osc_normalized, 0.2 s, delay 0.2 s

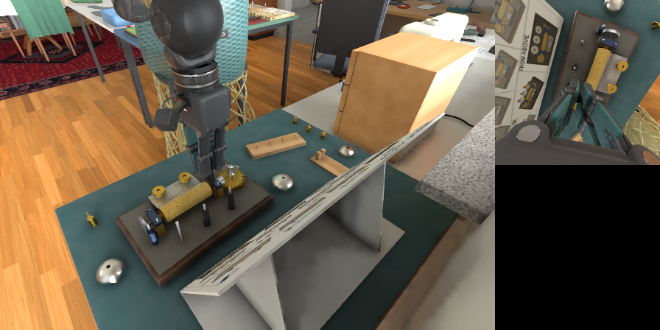R 715 -251 164, 0 1 -100, -96 -26 0, 8. Base. Camera 1069 -358 470, -67 35 -65, 47 88 -1

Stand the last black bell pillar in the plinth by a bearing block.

[0.079, -0.173, -0.040, 0.000, 0.000, 0.000, 1.00, 0.000, 0.000, 0.000]
